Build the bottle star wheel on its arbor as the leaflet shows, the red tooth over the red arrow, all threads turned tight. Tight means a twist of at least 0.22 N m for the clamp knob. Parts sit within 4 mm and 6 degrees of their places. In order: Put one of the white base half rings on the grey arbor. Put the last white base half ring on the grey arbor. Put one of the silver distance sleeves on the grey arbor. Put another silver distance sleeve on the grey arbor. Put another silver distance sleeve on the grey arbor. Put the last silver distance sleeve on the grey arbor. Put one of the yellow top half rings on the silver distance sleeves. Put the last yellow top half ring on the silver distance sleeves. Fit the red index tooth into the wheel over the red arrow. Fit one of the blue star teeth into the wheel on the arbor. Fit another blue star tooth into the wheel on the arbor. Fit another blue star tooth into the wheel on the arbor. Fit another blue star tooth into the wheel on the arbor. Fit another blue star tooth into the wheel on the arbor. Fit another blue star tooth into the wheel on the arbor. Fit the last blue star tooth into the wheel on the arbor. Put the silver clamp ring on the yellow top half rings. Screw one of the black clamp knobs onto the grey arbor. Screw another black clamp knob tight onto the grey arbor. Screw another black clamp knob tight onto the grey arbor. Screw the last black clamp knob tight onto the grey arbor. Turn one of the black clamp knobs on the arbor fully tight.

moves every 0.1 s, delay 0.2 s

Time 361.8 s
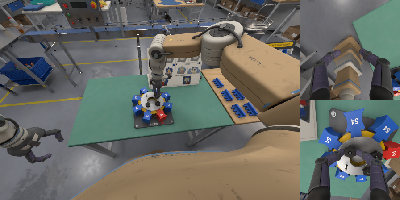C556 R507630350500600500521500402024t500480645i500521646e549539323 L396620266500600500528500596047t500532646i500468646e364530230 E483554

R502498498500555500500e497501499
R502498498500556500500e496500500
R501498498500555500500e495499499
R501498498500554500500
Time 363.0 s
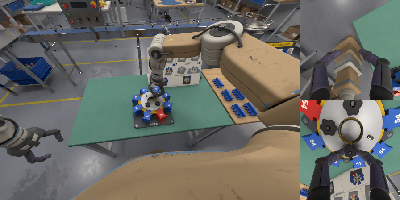C556 R507630350500600500418500557025t500479645i500521646e549539323 L396619266500600500528500596047t500532646i500468646e363529230 E483554

R502499498500480500500t500495500i500506500
R502499499500462500500t500495500i500506500
R502499499500450500500i500503500
R501498499500448501500e495488498
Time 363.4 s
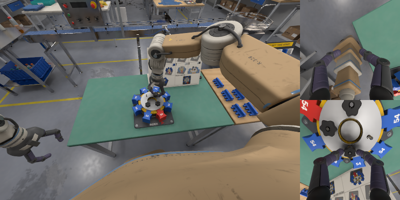C556 R507630350500600500409500541035t500474646i500526646e548538323 L396620266500600500528500596047t500532646i500468646e364529230 E483554

R502499499500447501500
R502499499500447500500
R501499498500447500500
R501498499500448500500e497498500
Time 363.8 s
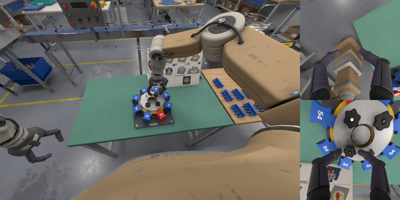C556 R507630350500600500403500474040t500471646i500528646e548535323 L396620267500600500528500596047t500532646i500468646e364530230 E483554

R502498499500447500500
R502499499500447500500e499502501
R501498499500456500500t500512500i500489500
R502499499500476500500t500508498i500488497
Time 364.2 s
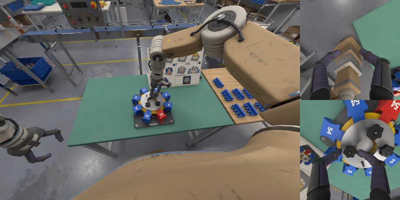C556 R507630350500600500450500413040t500471646i500528646e547532322 L396620266500600500528500596047t500532646i500468646e364529230 E483554

R502499499500491500500t500503500i500497500
Rt500508497i500489496
Rt500522492i500471488
Rt500533484i500456475
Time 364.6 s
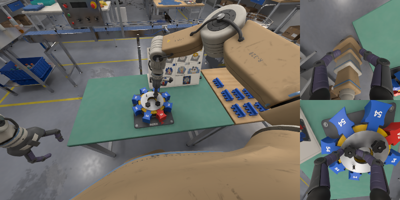C556 R507630350501600499491500400030t500476646i500523646e546532322 L396620266500600500528500596047t500532646i500468646e364529230 E483554

Rt500534482i500455472
R501498498i500454472
hold
hold
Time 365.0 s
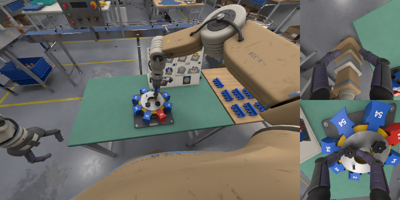C556 R507630350501600500491500400025t500479645i500521646e546532322 L396620266500600500528500596047t500532646i500468646e364529230 E483554

R501498498501512501500i500455472
R502498499501523500500
R502498499500528500500
R501498499500529500500
R502498499500530500500
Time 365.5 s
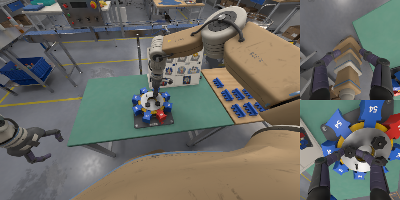C556 R507630350500600500471500404025t500479645i500521646e547532322 L396620266500600500528500596047t500532646i500468646e363529230 E483554

R502498498500529500500
R501498498500525500500
R501498499500520500500
R502498499500515500500
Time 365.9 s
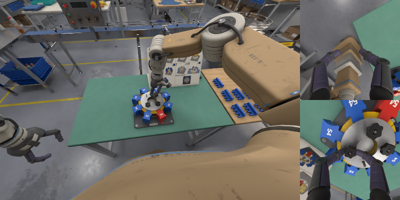C556 R507630350501600500434500425025t500479645i500521646e548535323 L396620266500600500528500596047t500532646i500468646e364529230 E483554

R502498498500511501500
hold
R501498499500503500500
hold
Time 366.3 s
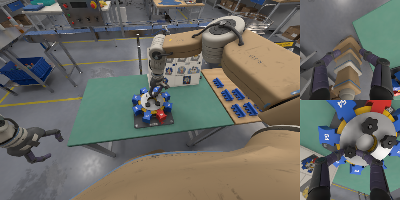C556 R507630350500600500422500438026t500479645i500521646e549537323 L396620266500600500528500596047t500532646i500468646e364529230 E483554

hold
hold
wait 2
R501497499
hold
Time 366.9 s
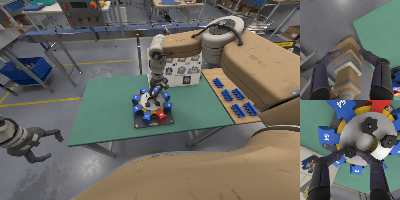C556 R507630350500600500422500438025t500479645i500521646e548537323 L396620266500600500528500596047t500532646i500468646e363529230 E483554

hold
R501497499501507500500
R501497499501513500500
R501497499500517500500
R501498499500518500500
